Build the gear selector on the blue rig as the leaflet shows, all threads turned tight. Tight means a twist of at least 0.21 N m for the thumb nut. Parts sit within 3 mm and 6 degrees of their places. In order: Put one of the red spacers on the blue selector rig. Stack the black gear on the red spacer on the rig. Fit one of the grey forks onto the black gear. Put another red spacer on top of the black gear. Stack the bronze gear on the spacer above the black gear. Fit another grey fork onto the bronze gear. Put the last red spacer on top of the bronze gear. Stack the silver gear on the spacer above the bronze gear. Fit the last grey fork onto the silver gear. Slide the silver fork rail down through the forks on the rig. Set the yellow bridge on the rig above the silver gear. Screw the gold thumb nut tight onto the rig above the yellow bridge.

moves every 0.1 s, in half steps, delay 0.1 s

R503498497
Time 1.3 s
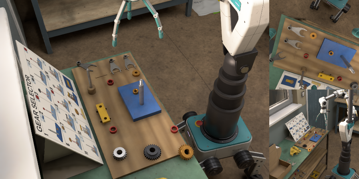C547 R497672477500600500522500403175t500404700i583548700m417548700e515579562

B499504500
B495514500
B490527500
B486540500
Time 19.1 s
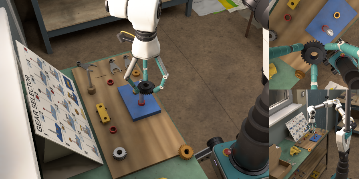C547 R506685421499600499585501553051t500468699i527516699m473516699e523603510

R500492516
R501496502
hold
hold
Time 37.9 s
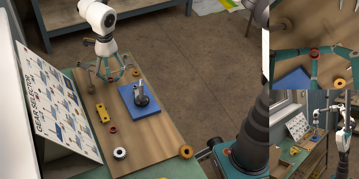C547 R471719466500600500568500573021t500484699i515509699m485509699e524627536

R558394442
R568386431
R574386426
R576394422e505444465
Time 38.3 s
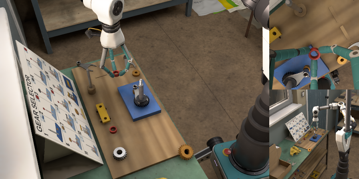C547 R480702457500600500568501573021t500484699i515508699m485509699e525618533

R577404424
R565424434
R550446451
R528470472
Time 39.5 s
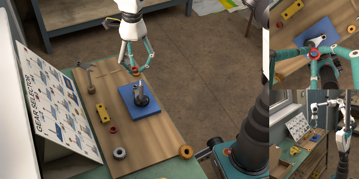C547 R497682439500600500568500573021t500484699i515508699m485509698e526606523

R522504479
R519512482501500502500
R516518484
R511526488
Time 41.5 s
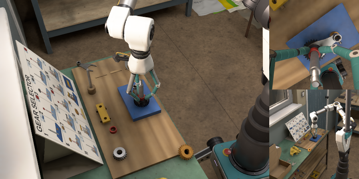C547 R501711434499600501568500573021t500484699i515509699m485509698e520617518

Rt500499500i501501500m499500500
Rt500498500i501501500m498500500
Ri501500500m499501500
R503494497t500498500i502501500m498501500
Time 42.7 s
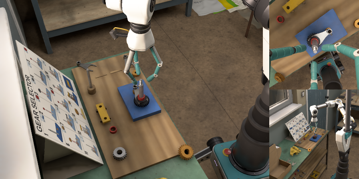C547 R502685433498600501569500573041t500473700i523513699m477514700e524606519

R552498428515502506500
R567536408519504508500
R577560395522506508500i501501500e490490350
R581570387523506509500e499496332
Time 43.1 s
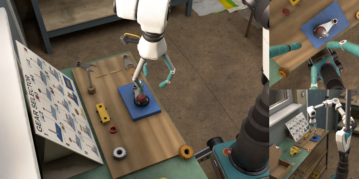C547 R511685422495599511570496571062t500462700i533519699m468519699e524600504

R581574387523506509500
R581578387522504511500
R578578387522504511500
R576578388522504511500
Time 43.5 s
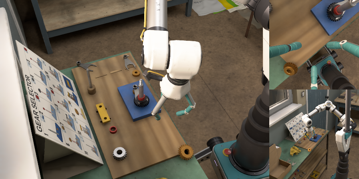C547 R524698403490596526573489568062t500462700i533519699m468519699e525600473

R573578391522504511500
R568574397519504510500
R556560417515504509500
R543544439511502507500e533564421
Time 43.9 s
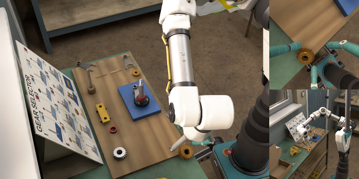C547 R535711385486591539575485564062t500462700i533519699m468519699e533610442

R525524467e514546460
R511510485
hold
hold
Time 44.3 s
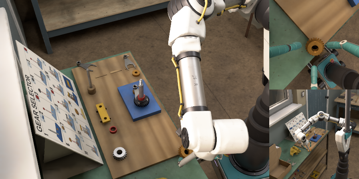C547 R539716379484589542576484563062t500462700i533519699m468519699e538619431

hold
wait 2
R500498503
hold
R500498503
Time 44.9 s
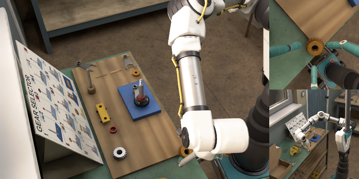C547 R539715379484589542576484563062t500462700i533519699m468519699e537619431

hold
hold
hold
R501512507
R500524513500500503500
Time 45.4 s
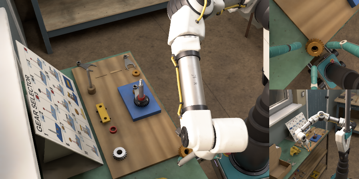C547 R539715379484589542576484563062t500462700i533519699m468519699e537619431

R498536520
R497536518e483528511
R496532517e479534512
R496526514e479534515
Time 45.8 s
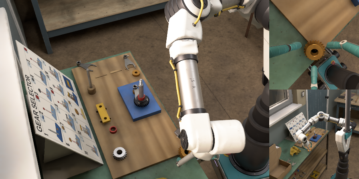C547 R538722382483589542576485563062t500462700i533519699m468519699e536621432

R496514508
R503506503
hold
R503500500t500503500i498499500m502499500
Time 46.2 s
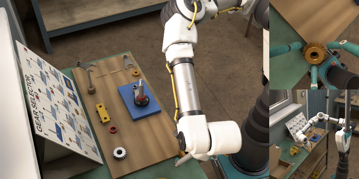C547 R538724383483589542576485563062t500462700i533519699m468519699e533625434

Rt500509500i493496500m507496500
Rt500502500i499499500m501499500
Rt500503499i495497499m506496499
Rt500506497i490494497m512492496
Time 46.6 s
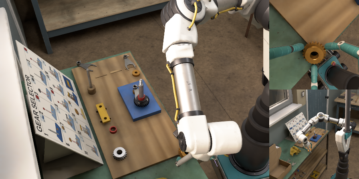C547 R538725383483589542576485563054t500468700i528516699m470518700e533625434

Rt500513496i483490495m519488494
Rm519488495
Rt500514497i484491496m518490496
hold
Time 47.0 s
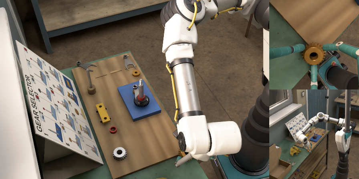C547 R537725383483589542576485563046t500471698i524513698m474515698e533625434

hold
Rm518490495
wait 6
R503482500
R501468502
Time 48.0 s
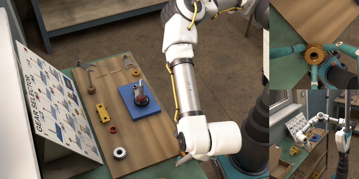C547 R537725383483589542576485563045t500471698i524514698m474516699e533625434

R495454512497500500500
R483446527493500498500
R468432549488500495500
R455418568481500492500
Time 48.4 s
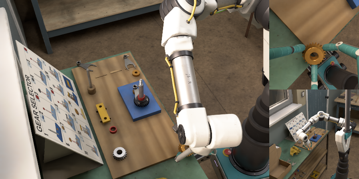C547 R537718385483590540576486563045t500472698i524514698m474516699e532621437

R445410584477500491500
R438408592475500489500
R435410597475500489500
R434416599477500488500t500512498i483490495
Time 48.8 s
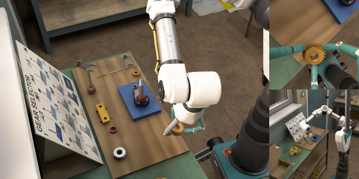C547 R528704397488595528575490565045t500472698i524514698m474516699e523611462

R433420601475500489500
R432426603475500489500
R432432600477500491500e504504662
R437440593480500491500e512510643
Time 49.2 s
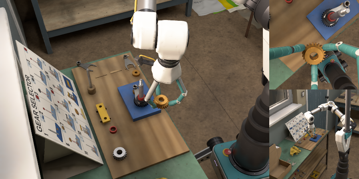C547 R516691414494599513575496566045t500471698i524513698m474516699e519608493

R450456575484500493500e513514611
R464470553488500495500e511516579
R482484528
R492490509
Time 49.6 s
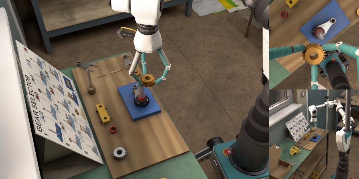C547 R507683428499600501575500567045t500471698i525513698m474516699e521609515

hold
R503496497
hold
R503498500
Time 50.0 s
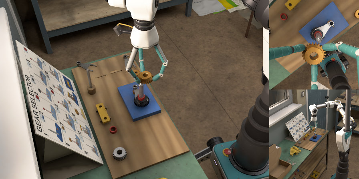C547 R505682430500600500575500567045t500471698i525513698m474516699e522610517

R496500508503500500500
R488502517504500502500
R484508521505500503500
R484514521505500503500
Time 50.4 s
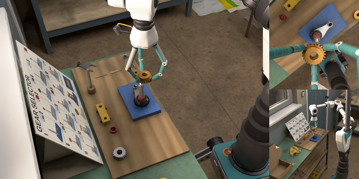C547 R504682431500600501575500567045t500471698i524513698m474516699e522610517

R491522515505500503500
R496532508
R500542503
R502550499
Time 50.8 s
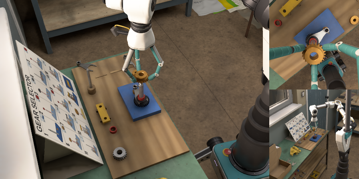C547 R502686434498600504575499567045t500471698i524513698m474516699e522611518

R502554499
R503558497
R503562497e493524504
R504568499
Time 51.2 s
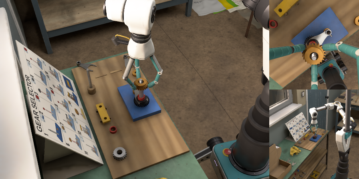C547 R502696435498600504575499567045t500471698i525513698m474516699e520616518

R504560499
R504544499
hold
R503506497t501513497m517491496
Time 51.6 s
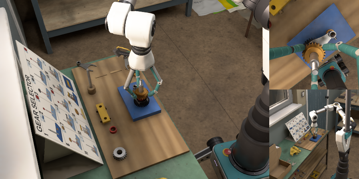C547 R502707435498600504575499567045t500471698i525513698m474516699e519620518

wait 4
R503498497
hold
hold
R503500497t500507499i491496498m508495498
Rt500499500i499500500m500500501
Ri501500500m499500500
Rt500498500i501501500m498501500
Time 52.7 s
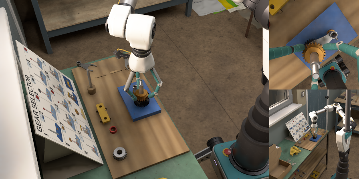C547 R502708434498600504575499567048t500470699i526514699m474517700e518620517

R503498497i501501500
Rt500499500
R503486497t500495500i504503500m496502500
R503468497i505503500m495502500
R502438499t500495501i504503501m496501500
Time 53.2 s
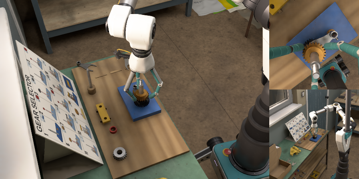C547 R502708434498600504575499567051t500468699i528515699m472518699e518620517

R503410500i502502501
R501400504m499500500
R500408513500502500500
R495440532t500506500i495497500m505497500
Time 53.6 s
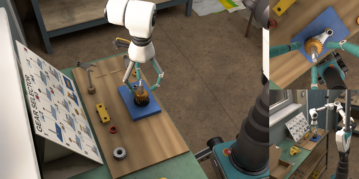C547 R502695434497600504575499567062t500462700i533518700m468519699e520615518

R492476556499504498500t500511500i490495500m510494500e522494555
R488510583499504498500t500512500i489494500m510494500e526512579
R483532605499506498500t500511500i490494500m510494500
R478544619499506498500t500504499i495497499m505497499
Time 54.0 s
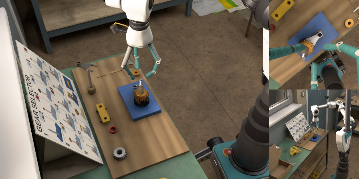C547 R500689443498600503576499565042t500473700i524514700m476514699e524613527

R474550625499506498500t500501500i499499500m501499500
R474548625499506498500t500502500i498499500m501499500
R472548627500506500500t500508499i491495498m508495498
R471548625500506500500t500501500i499499500m501499500e556542586
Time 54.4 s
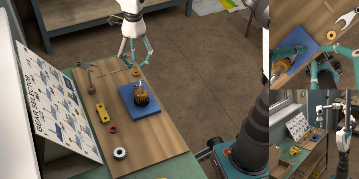C547 R496696462499600502578500563032t500477699i519511699m481511699e531621545

R468548625498506501500t500499501m499500501e559542581
R467544620497506500500t500497501e557536570
R467542618499506498500
R472536601500506500500
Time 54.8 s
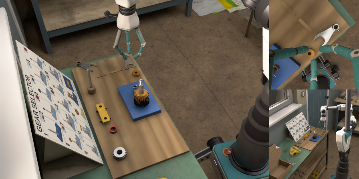C547 R490706487499600500580500559028t500479700i518510699m482510700e541628559

R478526577
R488516549
R495506522
hold
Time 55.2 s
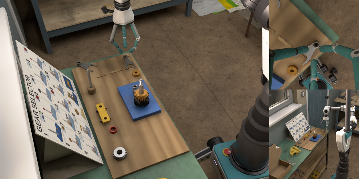C547 R486712502500600500582500557028t500480700i518510699m482510700e548633566

R502498499500500500500
hold
hold
R500510497
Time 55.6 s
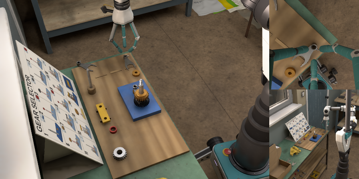C547 R485712503500600500582500557028t500480700i518510699m482510700e548633566

R500524497
R500538497
R502540499500502500500
R503536500
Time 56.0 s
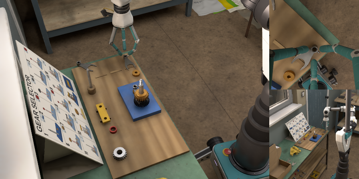C547 R485717503500600500582500557028t500480700i518510699m482510700e548634566

R502528499
R503516497
R503506497
hold
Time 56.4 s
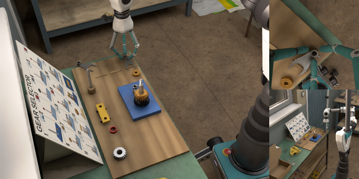C547 R485722503500600500582500557028t500480700i518510699m482510700e547636566

Rt500503500i498499500m503499500
Rt500505500i496498500m505498500
Rt500505500i496498500m505497500
Rt500505500i496498500m505497500
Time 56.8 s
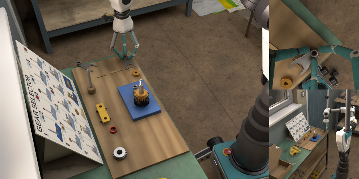C547 R485722503500600500582500557021t500483700i515508699m485509700e547636566

Rt500502499i499500499m502498499
Rt500510496i489494496m512492495
Rt500517493i480488491m521487490
Rt500517494i479488491m521488491
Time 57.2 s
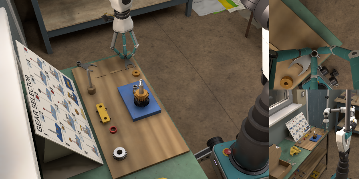C547 R485722503500600500582500557012t500488698i512507698m490506699e547636566

Rt500517494i478487491m521488491
Ri478487490m522487490
hold
hold
R502482499
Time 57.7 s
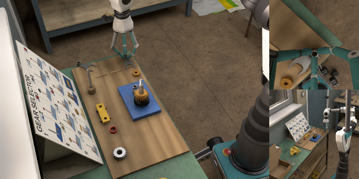C547 R485722503500600500582500557011t500489698i511507698m490506698e547636566

R502464496
R504444483t500517494i477486490
R510434465e493476488
R515424436e478468477
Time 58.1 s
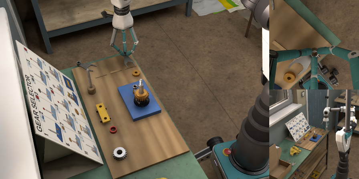C547 R485718502500600500583500556011t500489698i511507698m490506698e547635566

R517418408e464460460
R523430380e449460441
R523450364e442460429
R524472359t500516494i478487490m522488490
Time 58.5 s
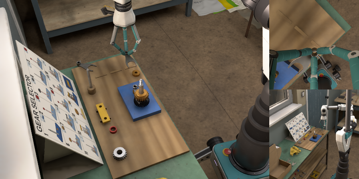C547 R488704486500600500582500557011t500489698i511507698m490506698e541628559

R522486363
R518496387
R514500416
R510500453
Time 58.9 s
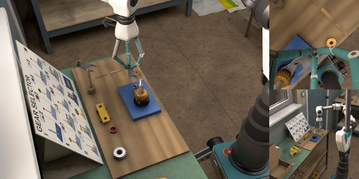C547 R491701465500600500582500557011t500489698i511507698m490506698e530623544

hold
hold
R503496500498500501500
hold
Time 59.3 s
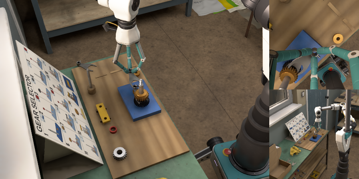C547 R492702459500600500583500556011t500489698i511507698m490506698e528622540

hold
Ri478486490m523488490
hold
R504502492499498498500
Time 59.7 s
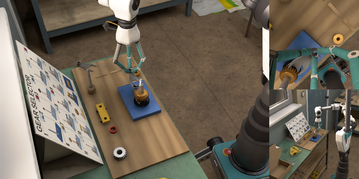C547 R492702459500600500583501557011t500489698i511507698m490506698e528623541

R507508484498494494500
R511510475499494493500
R511510475501496494500
R509504480500498497500
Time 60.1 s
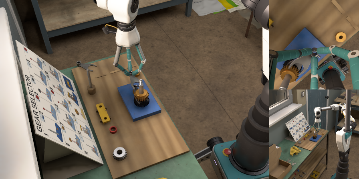C547 R492703457503600499581499559011t500489698i511506698m491506698e527623539

R508500488
Rt500516495i477487490m521487490
R503502497503500500500
R503502497504500502500
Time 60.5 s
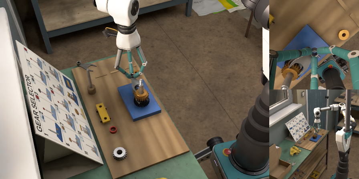C547 R493704455503600499581498559011t500489698i511506698m490506698e526624537

hold
R503498495t500515495i479487491m520489491
R505498491t500514495i480488491
R507498489i481488491m519490492
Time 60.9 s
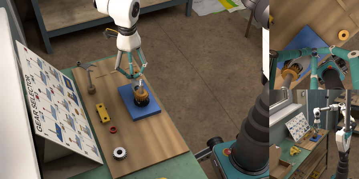C547 R493705455503600501581497559011t500488698i511507698m490506698e525623536

hold
Ri481488492
Rt500513496
hold
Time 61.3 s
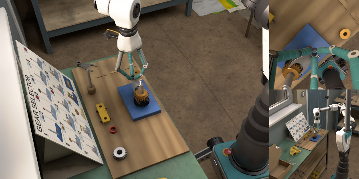C547 R494705454503600501581497559011t500488698i511506698m490506698e525623535

hold
R508498488501500502500i481489492m517490493
R514498476500500503500e495494488
R517498468i482490492m517491493e494490484
